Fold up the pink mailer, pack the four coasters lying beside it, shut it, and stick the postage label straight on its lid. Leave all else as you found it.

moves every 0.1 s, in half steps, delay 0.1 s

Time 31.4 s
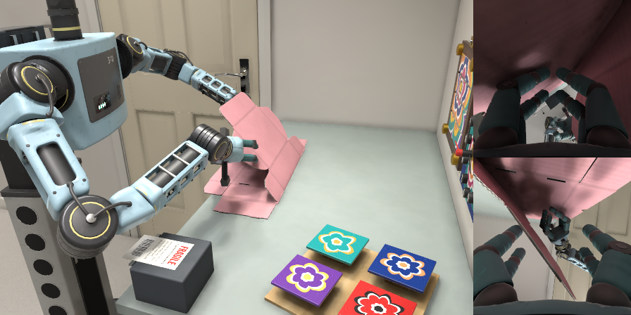C524 R497597486527549583404510526079t519453631i519548631m481549631r481451631e432584384 L507618523515558420576441472007t519513631i519490631m481487631r481513631e437554596

R637458465537552569500 Li500459503
R634478453541558571500t500499500
R609492435538554563500 Li500458503
R570498413531544548500
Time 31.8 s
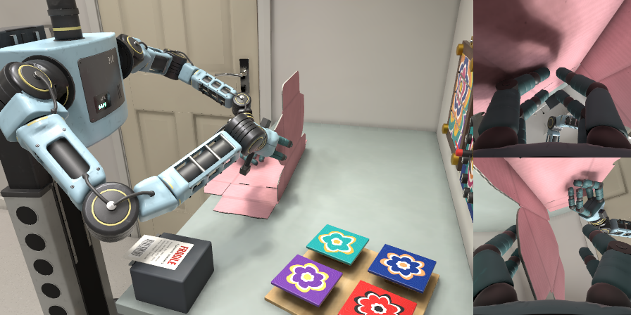C524 R519589480532544584418467548080t519453632i519548631m481549631r481451631e441582391 L507618523515558420576441472007t519513631i519489631m481487631r481513631e436554596

R529496396520530531500t500499500 Li500458503
R496492383511518517500
R483490401505510508500 Li500457503
R484494439
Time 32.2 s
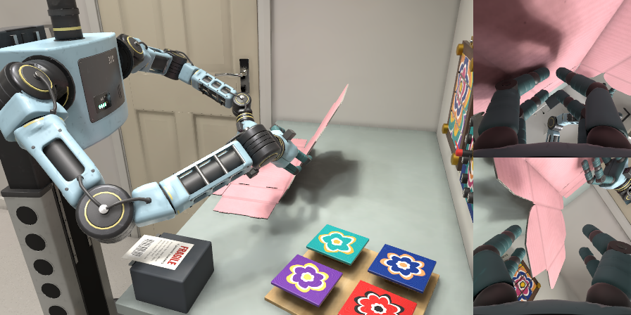C524 R528588464539540583439443556081t519451631i519548631m481549631r481451631e438582386 L507618523515558420576441472007t519513631i519489631m481487631r481513631e436554596

Li500457502
Li500456502
L490516499
hold
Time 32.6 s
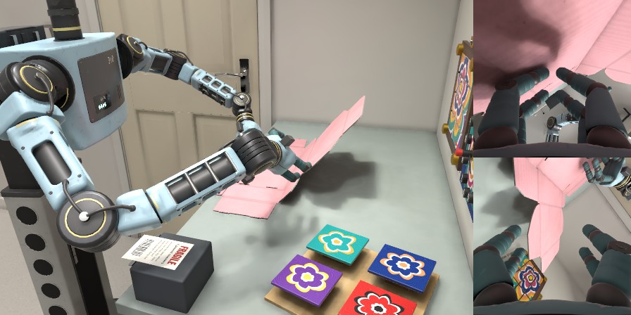C524 R526588456540540583441442556081t519451631i519548631m481549631r481451631e435581382 L507618523515558420576441472008t519513631i519488630m481487631r481513631e436554596

hold
hold
R500500502
hold
R500500504 Li500456502
R500500502
R500500502
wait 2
R471498514481486481500t500502500i500497500m500497500r500504500 L492496499500498506500
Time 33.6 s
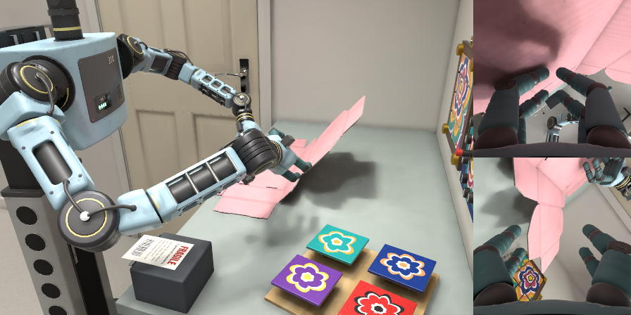C524 R526588457540540583441442556081t519451631i519548631m481549631r481451631e435581382 L507618523515558420576441472008t519513631i519489630m481487631r481513631e436554596

R442498526465474461500t500508500i500487500m500487500r500514500 L494478500501496508500i500455502
R419498536449464448500t500504500i500496500m500496500r500504500 L500472500505488516500i500457502
R409496538446460444500t500507500i500489500m500489500r500512500 L506478498508480523500i500465501
R407496540444458442500t500500499i500500499m500500499r500499500 L512488499514472531500i500476500
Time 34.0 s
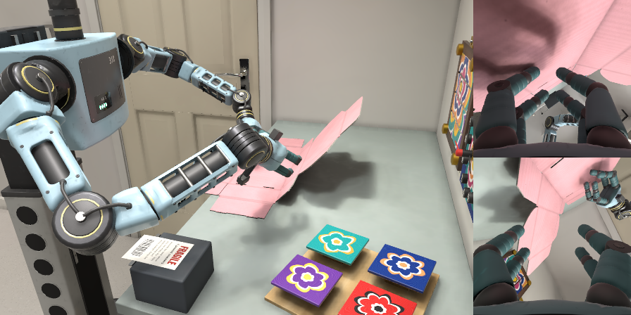C524 R519588460538546580427462557069t519456631i519541632m481542631r481459631e433580379 L507615523515559421579444473025t519513631i519472634m481487631r481513631e436552597

R409498540444458442500t500503500i500500499m500499500r500501500 L518494497516466535500i500486500
R409500540446458442500i500502500r500498500 L522498498517462537500i500496500
R409500542446460444500t500504500i500499500m500498500r500501500 L524498496519462537500i500506500
R411502544448460444500t500504500i500492500m500492500r500507500 L526498496519460537500i500521499
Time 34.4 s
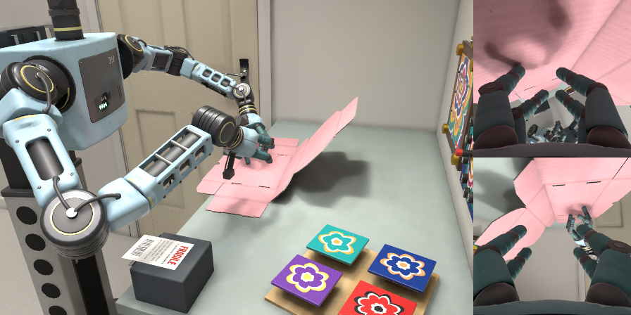C524 R504588467538558572410507542065t519459631i519540631m481540631r481461631e431577375 L510614523516568429591462485042t519513631i519455635m481487631r481513631e438550597

R414506550450460446500i500497500m500497500r500502500 L526498498519460539500i500528497
R420514559451462450500t500506499i500491499m500491499r500510499 L526498498519460539500i500524496
R425522571455464453500t500501500i500501500m500501500r500499500 L526498498519460539500i500516497
R432532585461468457500t500499500m500502500 L528498496521460538500
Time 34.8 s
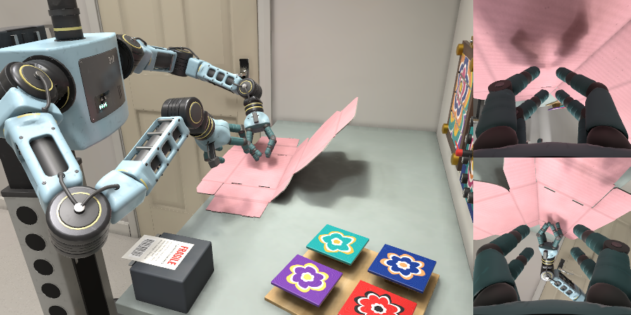C524 R490589475543565562412545513056t519464631i519535631m481535631r481465631e433577376 L515614522514579440599485503017t519513631i519479633m481487631r481513631e444551594

R439542598466470464500 L528500496521460538500
R444550610470472468500 L528498496519460537500
R448556617472474470500e541522601 L526498496519462539500
R447558625476474470500e585464600 L526500496519462539500
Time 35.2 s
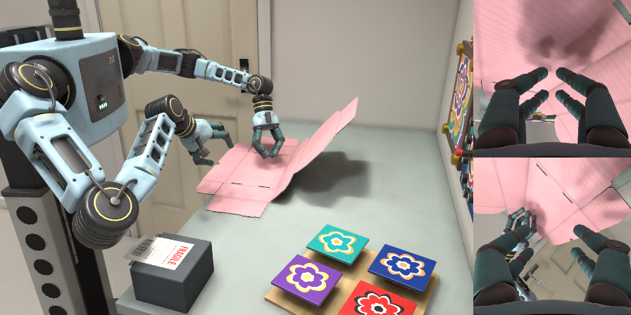C524 R480596490548568556424564487057t519463631i519536631m481536631r481464631e439582388 L520614522507588452597505525009t519513631i519487631m481487631r481513631e452553588

R449560625476474472500e623400609 L526500496519462537500
R454564619474474472500e627368627 L524504496520462535500
R462568608474476474500e592380641 L522508498518466533500
R478570589479480479500e551414630 L516520497514474527500
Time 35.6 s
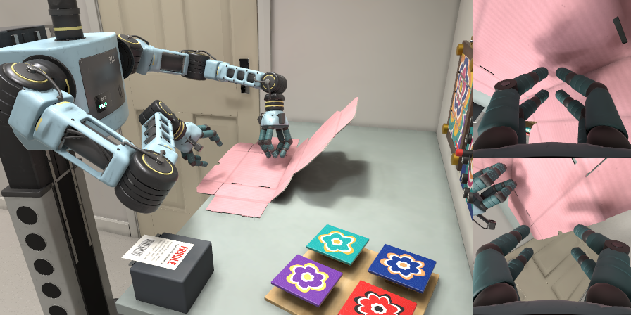C524 R471606512551567554440572467058t519463631i519537631m481537631r481464631e456571407 L524615522496593462585523547009t519513631i519487631m481487631r481513631e460553580

R493570570485486485500e521446606 L510532497511482519500
R513572547e509462579 L504538496
R524570532496496498500e502472558 L502534496
R523550516e501480536 L500522498502498500500
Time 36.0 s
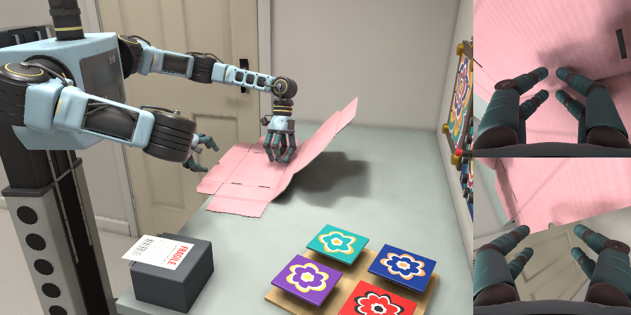C524 R469618525554567552452574454058t519463631i519537631m481537631r481463631e462560427 L527619522488594468575530559009t519513631i519487631m481487631r481513631e466555574

R514526507
Lt500504502
Lt500506503
Lt500507504
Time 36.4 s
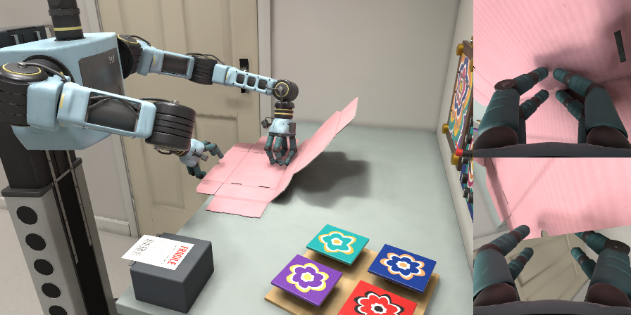C524 R472624527553567552452574453058t519463631i519537631m481537631r481463631e462558431 L527621522488594469575529560005t518508629i519487631m481487631r481513631e466555572

Lt500508504
Lt500509504
R500500498 Lt501510504
hold
Lt501511504
L494512498t500512505
Lt500513505
hold
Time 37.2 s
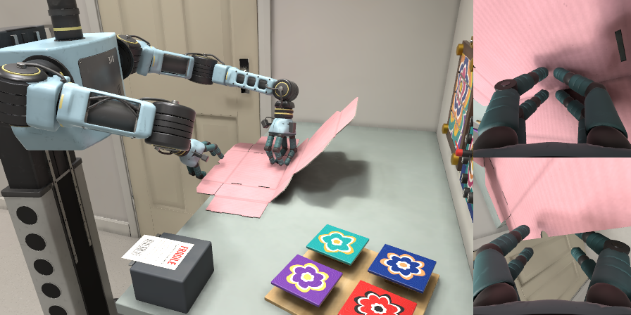C524 R472624527553567552452574453058t519463631i519537631m481537631r481463631e462558431 L527621522488594469575529560006t519509630i519487631m481487631r481513631e466555572

Lt500513504
R500500498 Lt500514504
R504494494
R515484489500498500500 Lt500515505
R523470488
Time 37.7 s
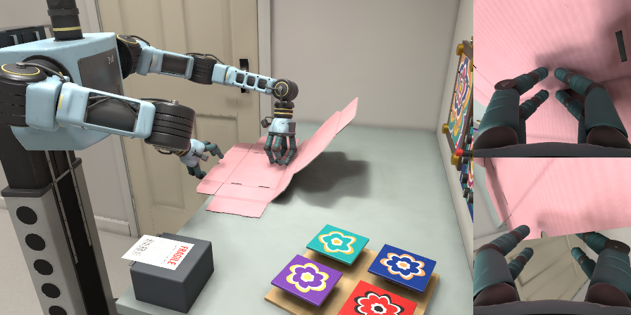C524 R472624527553567552452574453058t519463631i519537631m481537631r481463631e462558431 L527620522488594469575529560007t518510630i519487631m481487631r481513631e466555572

R525458488 Lt501516505
R521452491
R519446493500502502500e513460487 Lt501516504
R523446494500502506500 Lt501516504
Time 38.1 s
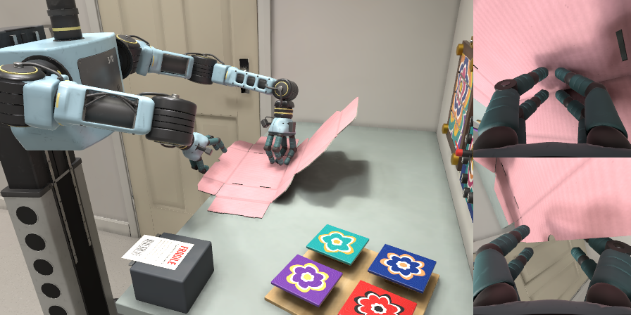C524 R475617525553567552452574453062t519463631i519541631m481537631r481463631e464554428 L527620522488594469575529560008t518511631i519487631m481487631r481513631e466555572

R528446494499504508500i500495500 Lt501517504
R535450490499504508500i500493500
R541456489499504508500i500492500 Lt501517504
R545462487499504508500i500491500
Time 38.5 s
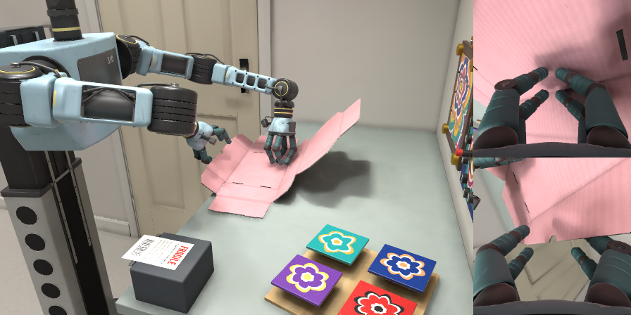C524 R480609524551569551447572455063t519463631i519541631m481537631r481463631e466548425 L527620522488594469575529560008t518512631i519487631m481487631r481513631e466555572

R549470485499506508500i500491500 Lt501518505
R555478484499506508500i500491500
R557486484497506508500i500490500
R559494482497504508500i500489500e503480488
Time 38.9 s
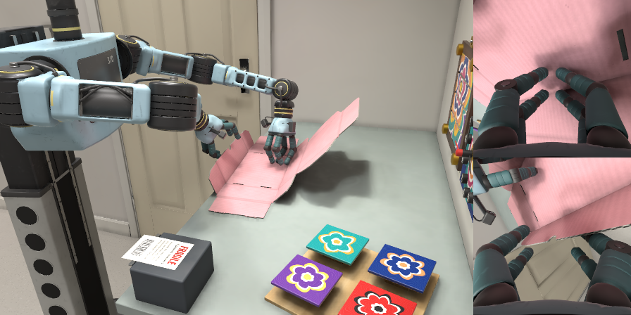C524 R487604521549572549442569457062t519463631i519541631m481537631r481463631e466544422 L527620522488594469575529560009t518512631i519487631m481487631r481513631e466555572

R559502482497504508500i500488500
R555510482500500506500i500488499
R551516484498498504500i500488499
R541518487498496502500
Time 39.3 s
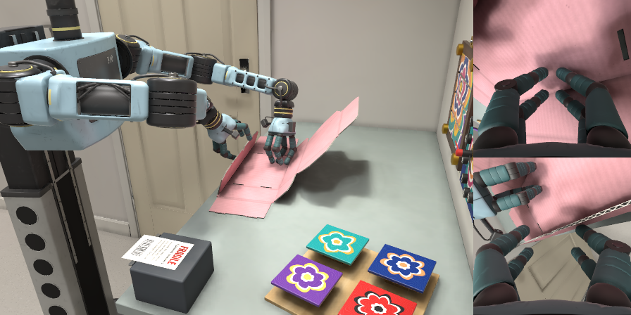C524 R496605519546575548438566457060t519463631i519538631m481537631r481463631e467542420 L527620522488594469575529560009t518513631i519487631m481487631r481513631e466555572

Ri500490499 Lt502517504
R504504500500498498500
R479490509500502496500i500496500
R451484519501502492500i500498500
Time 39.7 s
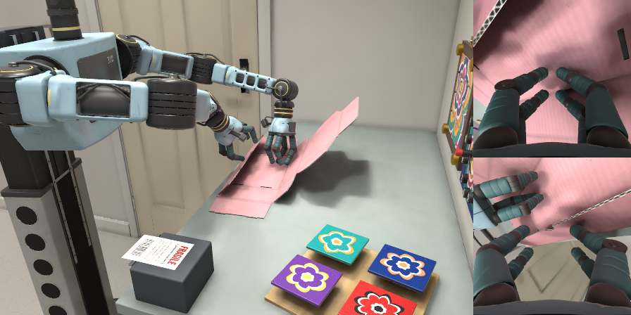C524 R499606518545575548438565456052t519463631i519530630m481537631r481463631e467542419 L527620521488594469575529560009t519513631i519487631m481487631r481513631e466555572

R428486527501498488500i500500501 Lt501518504
R414498532501496486500i500502501e498506528
R408510532501492486500i500504501
R422516527501492490500i500505500
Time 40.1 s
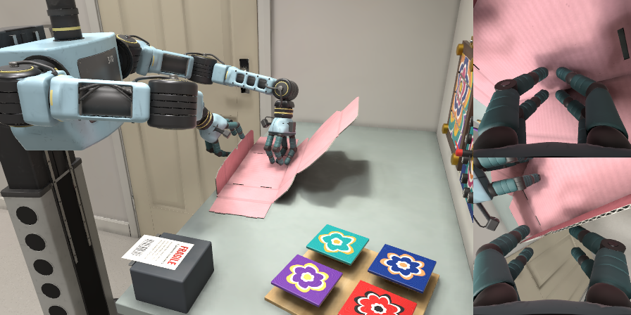C524 R487604522549572549443569456052t519463631i519531631m481537631r481463631e467543421 L527620521488594469575529560009t519513631i519487631m481487631r481513631e466555572

R451512519i500505500
Ri500504500
R494502504i500503500
hold
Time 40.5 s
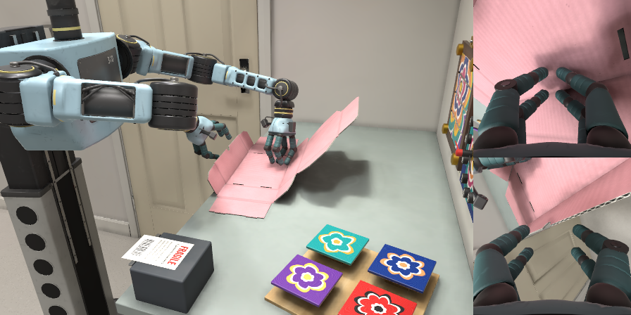C524 R479606524550570551446571455057t519463631i519535631m481537631r481463631e466545425 L527620522488594469575529560009t519513631i519487631m481487631r481513631e466555572

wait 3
R502502502 Lt500518504
hold
R502502502
Lt501518504
hold
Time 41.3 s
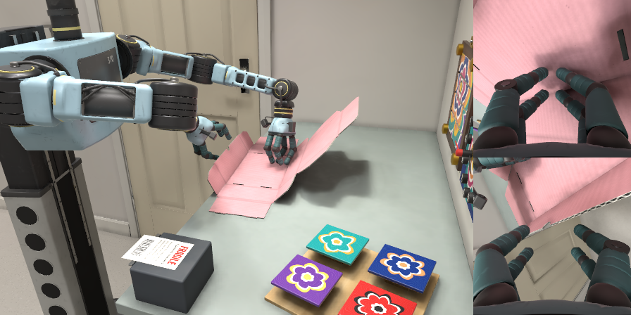C524 R479606524550570551446571455058t519463631i519537631m481537631r481463631e466545425 L527620522488594469575529560009t518513631i519487631m481487631r481513631e466555572

hold
R493492483495510512500t500503500i500496500m500496500r500504500 L485494507
R484484467492520524500t500507500i500489499m500489499r500511499 L475472512t501519504i500499500m500499500r500501500
R477476454490528531500t500504500i500495500m500495500r500505500 L467454518496506496500
R474474448488530535500t500511498i500484497m500484497r500516497 L463444517497514490500t501512501i500497500m500497500r500503500
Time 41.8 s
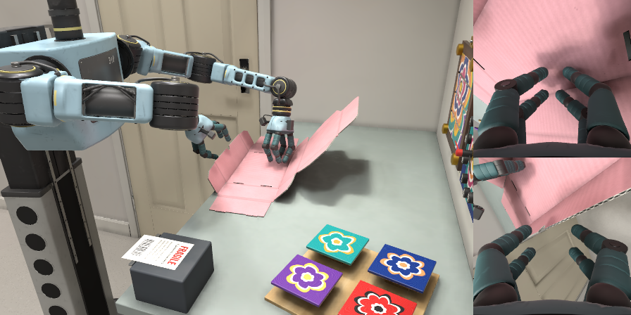C524 R478605521548575546438566457048t519467631i519531631m481531631r481469631e466545424 L525618523488594469575529560023t519526634i519487631m481487631r481513631e465555574

R472472444488530535500t500501500i500501500m500501500r500499500 L461442517497524484500t500493498
R472472442487530537500i500501500m500501500r500499500 L463448517499532480500t499488497i500496500m500496500r500504500
R474474442487532537500t500498501 L467454518500538478500t499488497
R476478442489532537500i500500501m500500501r500500501 L469458520500540478500t500495498i500496500m500496500r500504500
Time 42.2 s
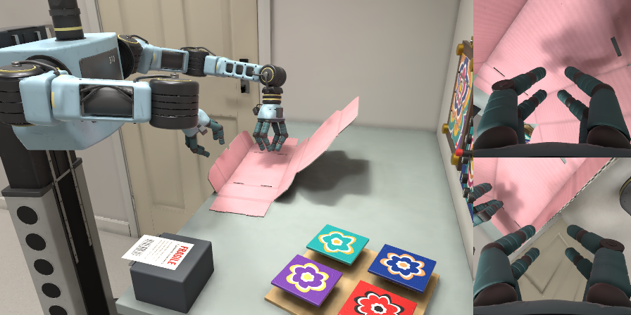C524 R474601512538587533420548466042t519470631i519528631m481528630r481472631e467543420 L519609526493595469584522549022t519522633i519484631m481484631r481516631e459551583

R480482440490534535500t500505499i500493499m500493499r500506499 L469460520500540478500t500499499
R484486439492534534500t500503500i500499500m500499500r500501500 L467458520500542476500t500502500i500496500m500496500r500504500
R488490435492538532500t500504499i500495499m500495499r500506499e499496464 L467458520500542476500t500502500
R493494431492540530500t500500501i500501500m500501500r500500501 L464460522502542476500t500504500i500497500m500496500r500504500
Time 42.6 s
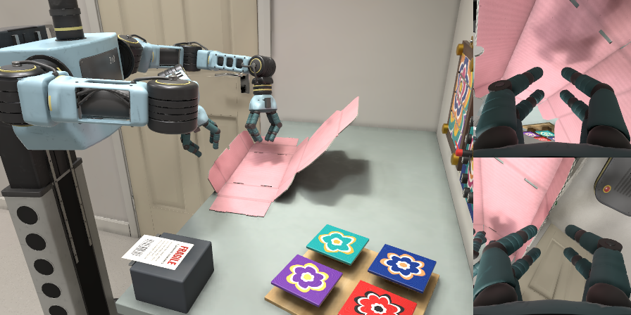C524 R471598502525594522406529481036t519473631i519525630m481525630r481475630e467542415 L514602530499595470596509527024t519520631i519480631m481480631r481520631e453547589

R497498430494540528500i500502501m500502501r500498501 L458468525502542474500
R499500428494540528500t500500501i500500501m500500501r500499500 L450476529502542470500i500498500
R501500428494540528500i500501501m500501501r500499500 L433490535503546464500
R499500428494542528500t500502500i500499500m500499500r500502500 L415506542505550458500t500501500i500498500m500499500r500501500
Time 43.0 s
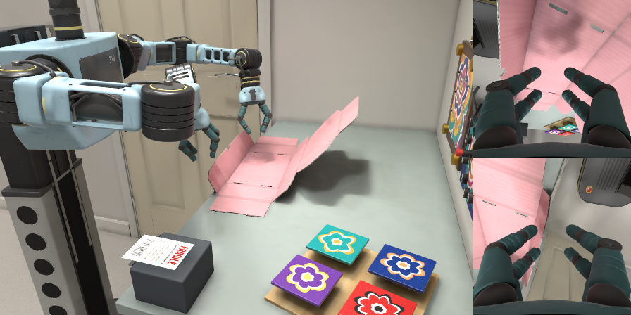C524 R470598491514598514401513502036t519473631i519526631m481526631r481475631e466542407 L508597534508595470600493503030t519524631i519477631m481477631r481523631e444543595

R499500430494542526500t500501500r500500501 L398520549507552452500
R499500434494540526500r500499500 L394528547507550450500
R499500452495528518500r500499500 L420520532504536464500
hold
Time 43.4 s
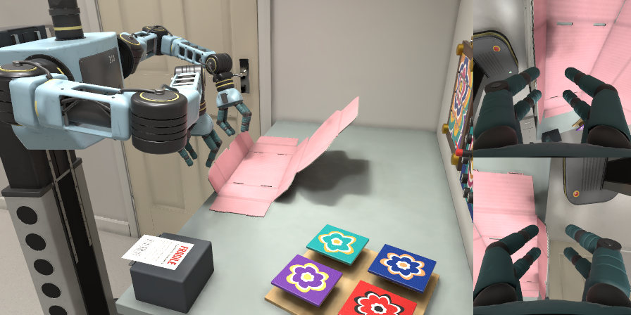C524 R470598479501600510403499525035t519475631i519525631m481525631r481475631e464544398 L492600542525592470591467475032t519524631i519476632m481476631r481524631e422533603

hold
L496502500500502500500
R498500498 L498500500
hold
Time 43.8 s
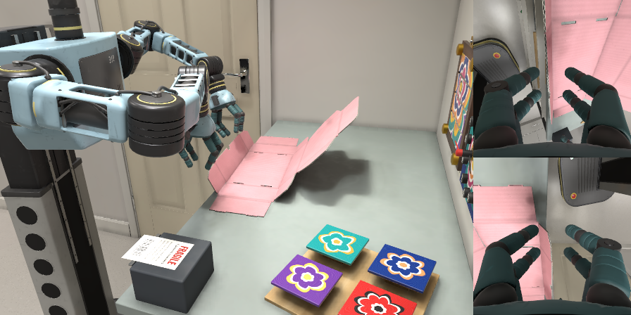C524 R471598477499600508404496529035t519475631i519525631m481525631r481474631e463544396 L489601544528591468588463469032t519524631i519476632m481476631r481524631e415528603

hold
L494510500497498492500t500499500i500501500r500499500e486502501
L494524500495496486500m500501500
L501538492495496486500t500495498i500508498m500508498r500493498
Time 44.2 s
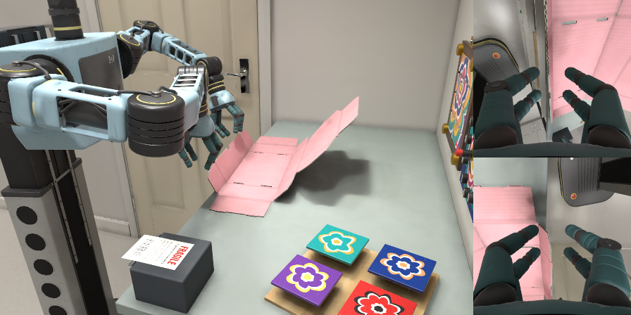C524 R470598477499600508404497529035t519475631i519525631m481525631r481474631e463544396 L489602544530590468587461470032t519524631i519476632m481476631r481524631e414528603

L509548485t500495500i500505500m500505500r500495500
L518554477498498496500t500495499i500508498m500507498r500493498
L520554477t500498501i500501501m500501501r500499501
L513540483t500496499i500508498m500508498r500493498
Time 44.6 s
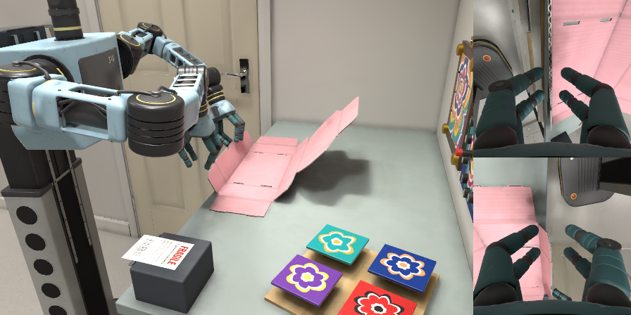C524 R470598477499600508404497529035t519475631i519525631m481525631r481474631e463544396 L491610541535588467585456472020t519519631i519482630m481482630r481518630e416530603

Lt500500501i500499501m500499501r500501501
Lt500501500
Lt500501500i500499501m500499501r500502501
Lt500496499i500506499m500506499r500495499
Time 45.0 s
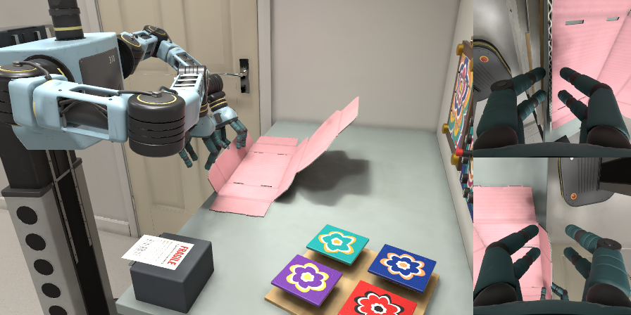C524 R470598477499600508404497529035t519475631i519525631m481525631r481474631e463544396 L493614540535588467585456473019t519518631i519483631m481483631r481517631e420533603

Lt500495500i500504500m500504500r500496500
Lt500498500i500501500m500501500r500499500
Lt500496499i500507498m500507498r500493498
Lt500501500i500501500m500500501r500501500
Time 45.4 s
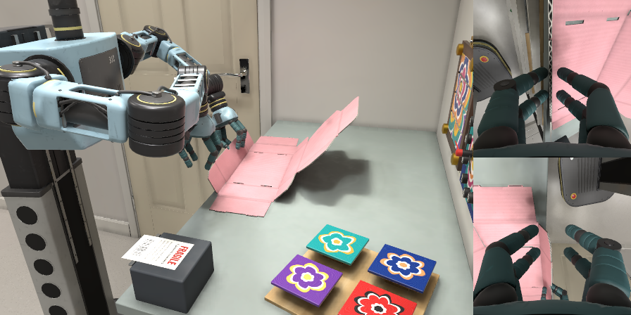C524 R470598477499600508404497529035t519475631i519525631m481525631r481474631e463544396 L493614540535588467585456473011t519514631i519487631m481487631r481514631e420533603

Lt500496499i500506498m500506498r500494498
Lt500498501i500500501m500500501r500499501
Lt500497499i500506498m500506498r500495499
Lt500492497i500514494m500514494r500487495
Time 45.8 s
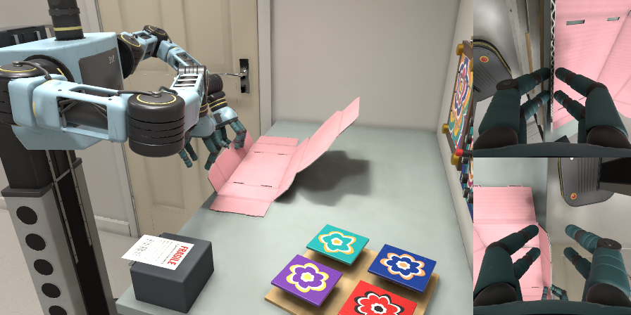C524 R470598477499600508404497529035t519475631i519525631m481525631r481474631e463544396 L492614540535588467585456473004t519511630i519491630m481491630r481510630e420533603

Lt500490496i500516493m500516493r500485494
Lt500489495i500518490m500518490r500481490
Lt500489495i500518490m500519490r500480489
hold
Li500518490
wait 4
L500498500
hold
hold
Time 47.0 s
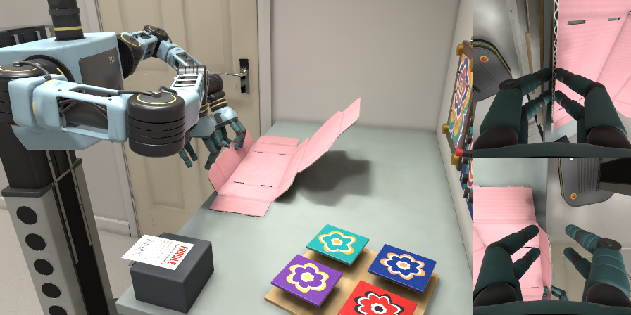C524 R470598477499600508404497529035t519475631i519525631m481525631r481474631e463544396 L493614540535588467585456473000t519508629i519495629m481495629r481508629e420533603

hold
L489496479504502506500
L481492463505502512500
R500500498 L474490448507502519500
L472490446507502521500
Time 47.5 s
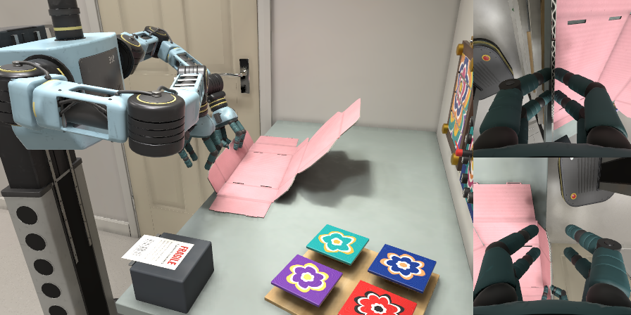C524 R470598477499600508404497529035t519475631i519525631m481525631r481474631e463544396 L491614538532589468586458472000t519508629i519495629m481495629r481508629e422534603

R500498498 L477494456507502517500
L484500471505502510500
L491502483
hold
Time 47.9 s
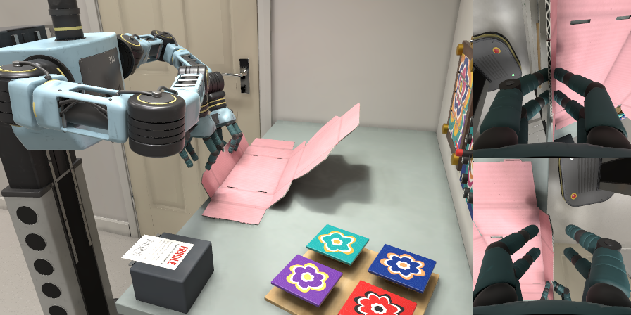C524 R471598477499600508404497529035t519475631i519525631m481525631r481474631e463544396 L488613531523593471590468470000t519508629i519494629m481494630r481508629e427538602

L496500496500500502500
hold
hold
hold
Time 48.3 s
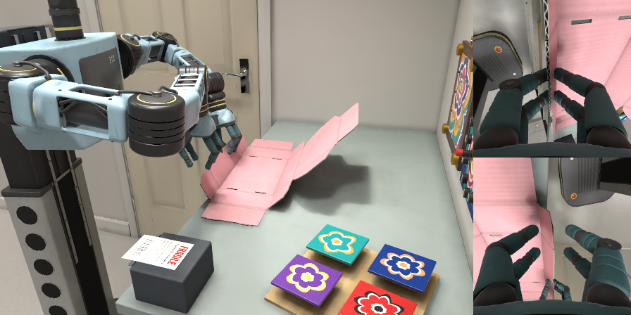C524 R471598477499600508404497529035t519475631i519525631m481525631r481474631e463544396 L487613530522593471590469470000t519508629i519494629m481494630r481508629e428538601

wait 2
R496498496
hold
R496498496
hold
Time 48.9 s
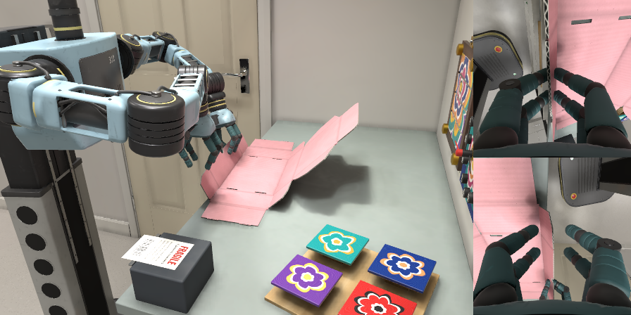C524 R470597477499600508404497529035t519475631i519525631m481525631r481474631e463544396 L487613530522593471590469470000t519508629i519494629m481494630r481508629e428539601

hold
R504522500500496498500t500501500r500501500
R512546503500494498500t500505499i500493499m500493499r500507499 Lm500519488
R510568505498494496500t500504500i500496500m500496500r500504500
R504574504498496494500t500507498i500491498m500491498r500510498
